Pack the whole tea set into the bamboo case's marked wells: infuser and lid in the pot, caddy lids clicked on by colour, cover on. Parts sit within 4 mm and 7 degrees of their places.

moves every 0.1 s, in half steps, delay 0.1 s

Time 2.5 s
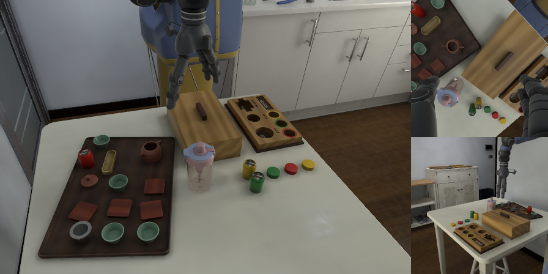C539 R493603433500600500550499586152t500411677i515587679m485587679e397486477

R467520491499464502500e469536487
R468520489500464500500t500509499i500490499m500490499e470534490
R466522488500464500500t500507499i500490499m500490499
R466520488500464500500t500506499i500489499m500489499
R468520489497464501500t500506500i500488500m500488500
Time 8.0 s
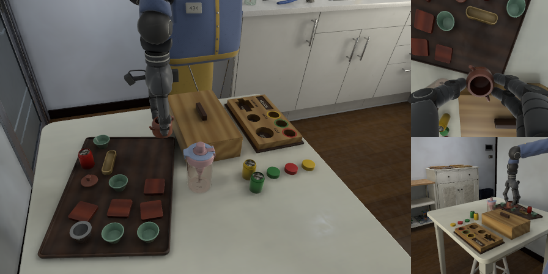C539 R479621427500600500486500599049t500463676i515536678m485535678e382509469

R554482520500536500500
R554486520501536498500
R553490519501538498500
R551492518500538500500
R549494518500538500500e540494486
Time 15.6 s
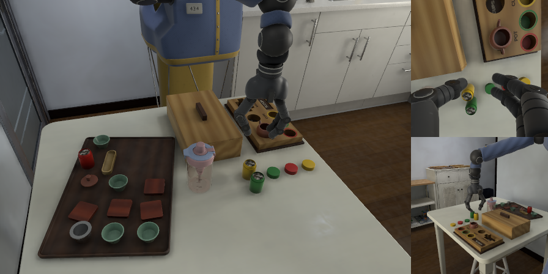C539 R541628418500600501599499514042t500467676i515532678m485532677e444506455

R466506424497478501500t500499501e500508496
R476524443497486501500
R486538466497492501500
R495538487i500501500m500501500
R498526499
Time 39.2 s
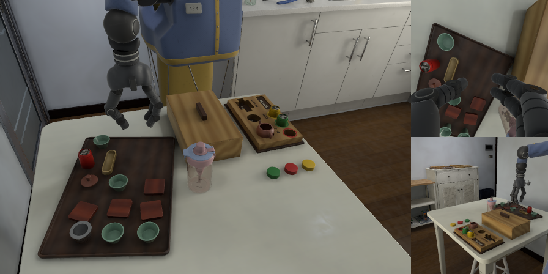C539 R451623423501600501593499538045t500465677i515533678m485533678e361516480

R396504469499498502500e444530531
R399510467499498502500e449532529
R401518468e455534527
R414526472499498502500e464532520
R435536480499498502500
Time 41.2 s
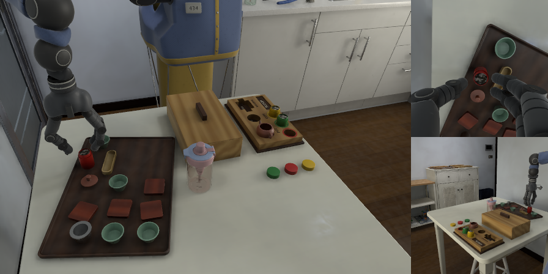C539 R419639412500600500592500540045t500465677i515533678m485533678e345529488

R501540503t500505500i500496500m500496500e503512493
R501532503t500503499i500498500m500498500
R501518503t500506498i500496499m500496499
R501508503t500501500i500499500m500499500
Rt500503500i500498500m500498500
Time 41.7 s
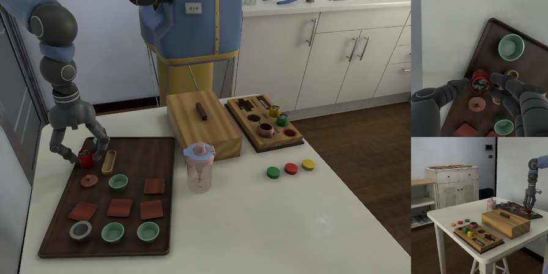C539 R419646412500600500592500540037t500470676i515530677m485530677e345531486

Rt500500501
Rt500501500
Rt500502500i500498500m500498500
Rt500504500i500496500m500496500
Ri500496500
Rt500499500i500501500m500496500
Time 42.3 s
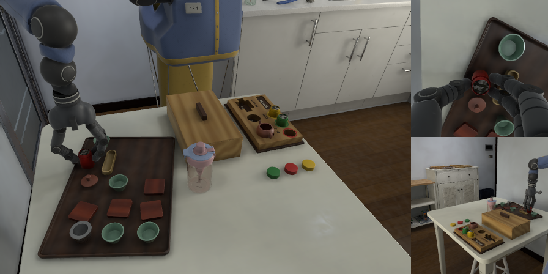C539 R419646412500600500592499540031t500473677i515527678m485526678e345531487

Ri500501500m500496500
Rm500496500
Rt500501500i500499500m500501500
Rt500504499i500497499m500499499
hold
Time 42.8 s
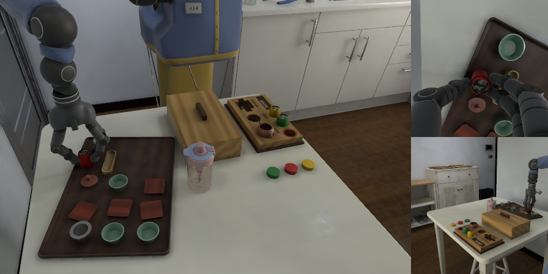C539 R419646412500600500592499540031t500472676i515528678m485524678e345531487

R501494503
R503480503t500504499i500497499m500498499
R507462503m500497499
R523440507t500505499i500496500
R544426514e523466492
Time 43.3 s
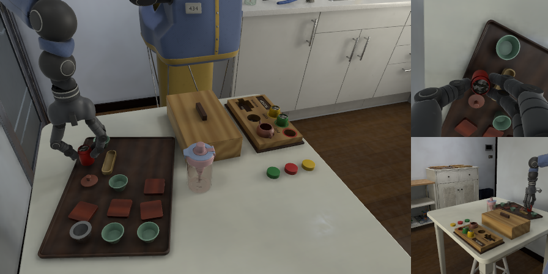C539 R421639413501600500592499540029t500473676i515527678m485524677e346529487

R570430518i500496499m500496500e537458483
R588444523t500505498i500495498m500496499e548460472
R600460525t500506498i500494498m500495499e555464466
R605470528e557468465
R605480528t500507498m500495499e563474463
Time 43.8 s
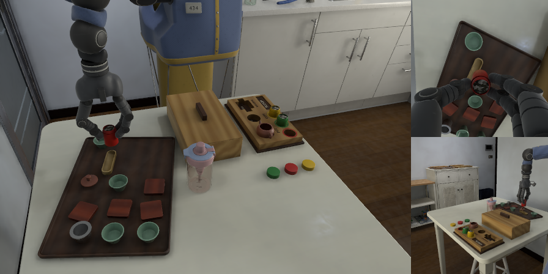C539 R444626418500600500592500540029t500474676i515527678m485523677e358518481

R607484528e565478462
R607488528e567480462
R607490528e569482463
R609490529e573484463
R607492528e575486464
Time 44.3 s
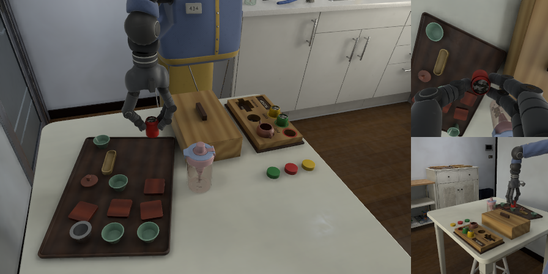C539 R473624425499600500592501540028t500474676i515527678m485523678e378510471

R608492527e576488466
R607492528e580490468
R607492528e584490469
R607494528e585492472
R607496528e587496473
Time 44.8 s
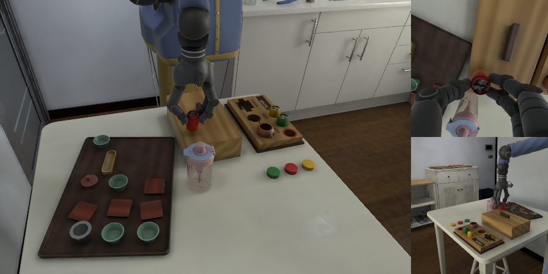C539 R504623433499600500592501540028t500474676i515527678m485523678e402506462

R607494528501498498500e588498475
R607494528e589498478
R607494528e592500481
R607496528e592500486
R607498528e593504488
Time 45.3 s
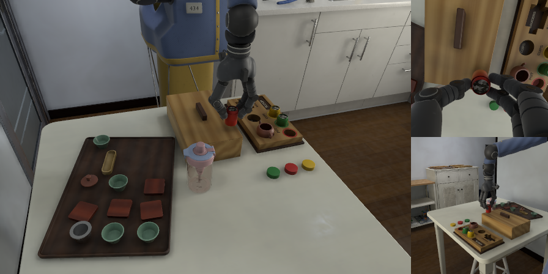C539 R530622439499600500591500541028t500474676i515527678m485523678e428504457

R607498528e594506491
R607498528e595508493
R607504528e597512494
R605512528e598516497
R603520527e600522499
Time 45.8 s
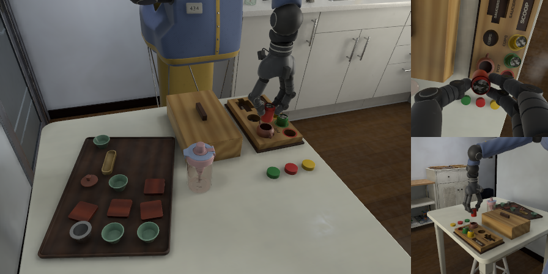C539 R561624446499600500591500541028t500474676i515527678m485523678e455505456

R595530526e591528500
R573540521
R548546515
R525542508
R507530503
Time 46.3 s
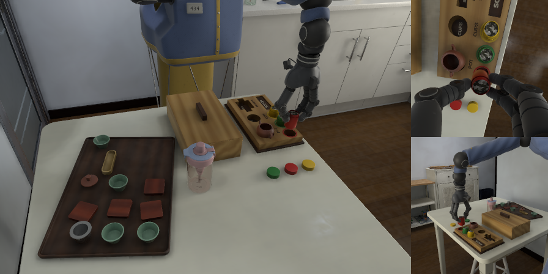C539 R576635450500600500591500541028t500474676i515527678m485523678e473513456

R501514503
hold
hold
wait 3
R499498502
hold
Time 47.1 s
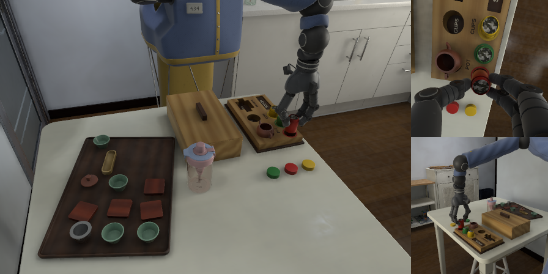C539 R576637450500600500591500541028t500474676i515527678m485523678e473514455

R499498502
hold
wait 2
R507502505494500510500
R512508507489500521500
R514510508491500518500
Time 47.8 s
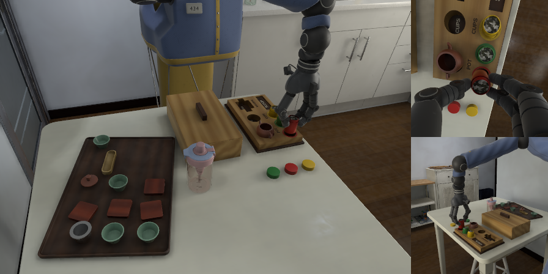C539 R576638450493600496591508541028t500474676i515527678m485523678e481513458

R509508506494500509500
R501506503498500504500e519502506
R505506504500500500500
R503504503502500494500
R497506501505500489500
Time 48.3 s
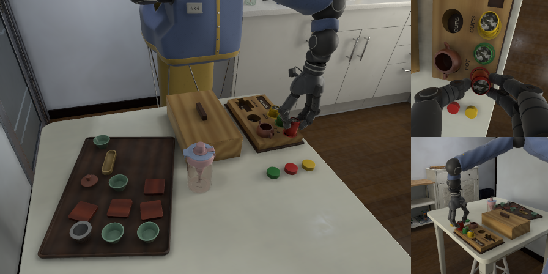C539 R577640451491600496591510541028t500474676i515527678m485523678e484513459

R494506500506500485500
R492508499506500485500
R494510498505500489500
R496514500503500493500
R499512502
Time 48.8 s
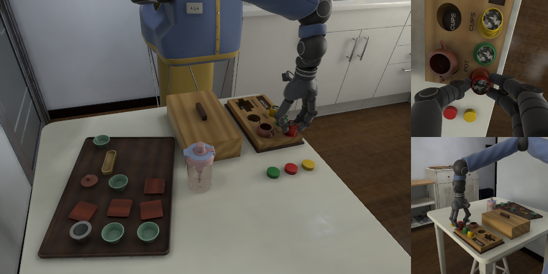C539 R576644450501600500591499541028t500474676i515527678m485523678e473518454

R499508502501500498500
hold
R501500503
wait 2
Rt500505499i500496499m500496499
Rt500502500i500499500m500499500
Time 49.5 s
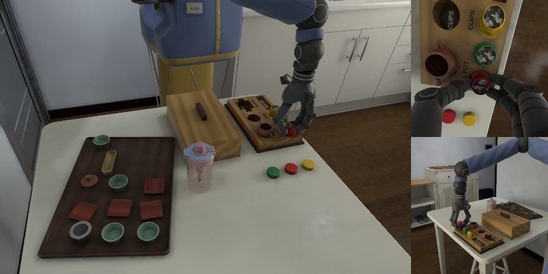C539 R576645450502600500591498541029t500474676i515527678m485523678e472519453

Rt500499500i500501500m500501500
Rt500498500i500502500m500502500
Rt500497500i500503500m500504500
Rt500496500i500504500m500504500
Rt500496500i500504500m500507500
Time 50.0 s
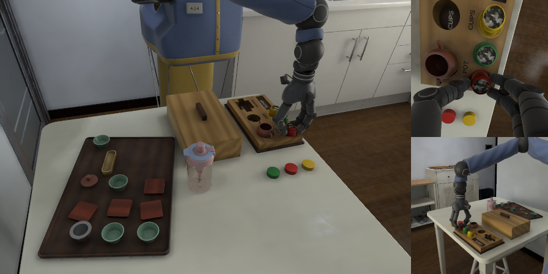C539 R576645450502600500591498541036t500470676i515530678m485527678e472519453

Rt500496500
Ri500501500
hold
R501496503
R501484503
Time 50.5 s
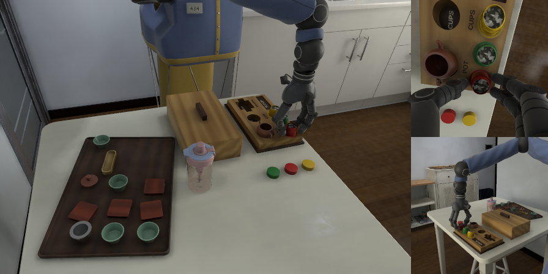C539 R576645450502600500591498541043t500466677i515532678m485532678e472519453

R499468502
R499450502e497470512
R497442501
R494450500
R487462495501500503500
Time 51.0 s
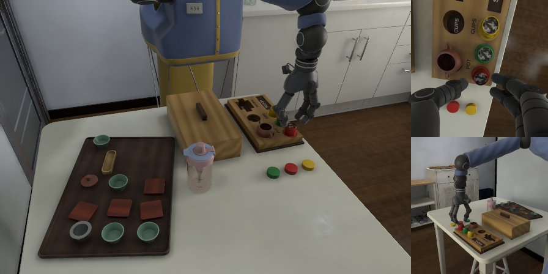C539 R575633450502600500591498541043t500466677i515532678m485532678e470512455

R480470492
R476474490
R478494491499500502500
R483516493
R492528499
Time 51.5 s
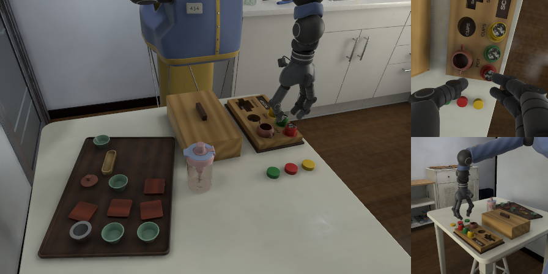C539 R569631447501600500591499541043t500466677i515532678m485532678e465511455

R499524502
R501512503
hold
hold
hold
Ri500501500m500501500
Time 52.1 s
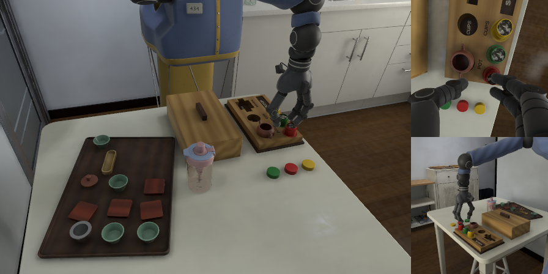C539 R569634447500600500591500541043t500466677i515532678m485532678e465513454

Rt500492503i500509503m500509503
Rt500474505i500523504m500523504
Rt500453503i500543503m500543503
Rt500452498i500544499m500544499
Rt500469496
Rt500484495i500519495m500519495
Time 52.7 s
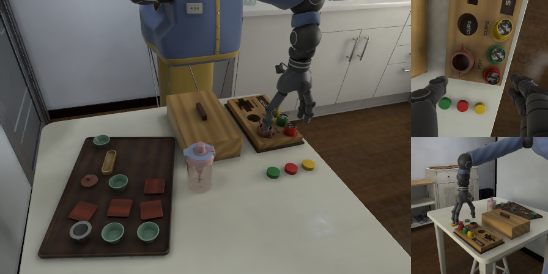C539 R569634447500600500591500541148t500412679i515583680m485583680e465513454

Rt500493497m500510497
Rt500495498i500506498
R501496503t500498499
R499482502t500501500e502488505
R494464498t500506500i500495500m500496500
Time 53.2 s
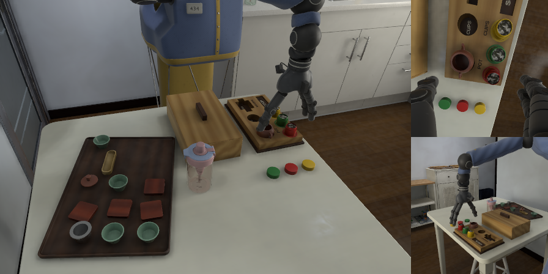C539 R569633447500600500591500541152t500407676i515591678m485591678e465511455

R474446489500498500500t500513500i500487500m500488500
R452438480500494500500t500512500i500488500m500488500
R430440470500492500500t500510500i500489500m500489500
R418450462499492502500t500507500i500489500m500489500e425470508
R409462459499490502500t500506500i500488500m500489500e421474509
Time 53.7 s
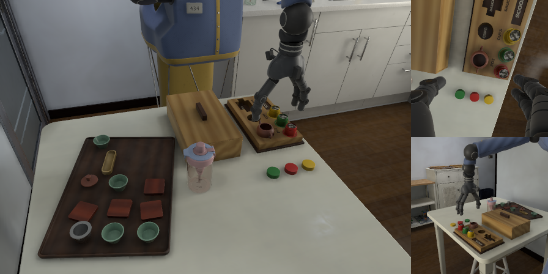C539 R552618439501600500589500546125t500424677i515572678m485572678e450503457

R407466458499488502500t500506500i500489500m500489500e418480510
R403474458501488503500t500507500i500489500m500489500e419488508
R403478456501488503500t500507500i500488500m500489500e421492509
R403484456499488502500t500508500i500488500m500489500e421496509
R403488456499488502500t500508500i500488500m500489500e422498511
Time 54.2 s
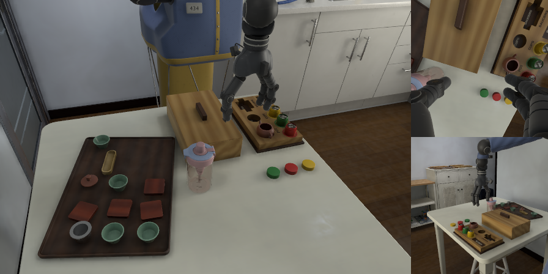C539 R526613427500600500583500556097t500435677i515554678m485556678e427499460

R403492458499486502500t500509500i500488496m500488499e426500513
R403496458499486502500t500509500i500488491m500488494e428504512
R403502456499486502500t500509499i500491490m500488488e431510511
R401506456499488502500t500509500m500494493e433512512
R403510456499488502500t500510497i500498495m500496493e437514511
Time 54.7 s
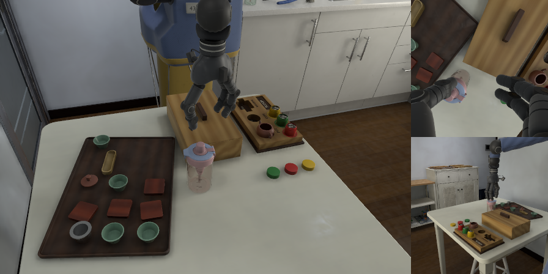C539 R499614415500600501575499566068t500448677i515539668m485539669e407500464

R404514459499486502500t500512490e440516510
R404520459499486502500t500510491i500499499m500500499e444520510
R405524457497488501500t500502502i500497498m500498498e447522509
R407528458497488501500t500498502i500500499m500500499e449526508
R408530460499488502500t500502495e455526505
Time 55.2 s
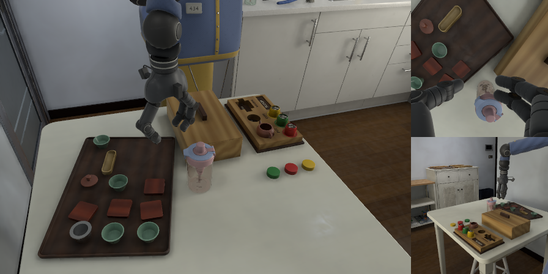C539 R476620404500600500567499574057t500457672i515537665m485537665e391504467

R408536460499490502500t500504495i500499500m500499500e457530504
R413540460497492501500t500502495i500501500m500501500
R417550464497492501500t500500497e453560494
R423556467499492502500e459566490
R441562476499494502500e474554489
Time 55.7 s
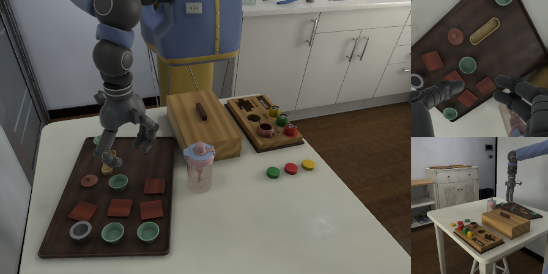C539 R453633393500600501560499580055t500460664i515538665m485538665e379516468

R465556486i500500501e480550490
R484542496e485546490
R496528500e491540490
R499514502
R501502503
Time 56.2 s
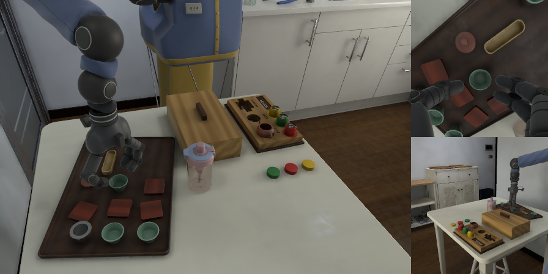C539 R447644391500600500559500581055t500460664i515538666m485538665e375525466

hold
hold
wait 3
R503496503
hold
hold
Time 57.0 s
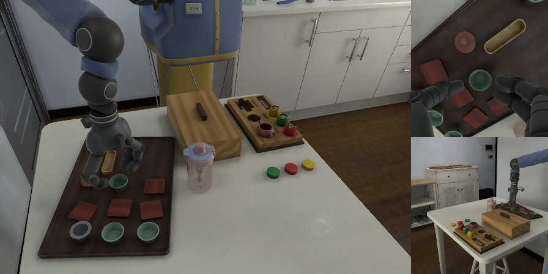C539 R448644391500600500559500581055t500460664i515538666m485538665e375525466

hold
R501504503
R501514503
R501522503
R501524503t500503498i500496495m500496495
R501520503t500505495i500495495m500495495
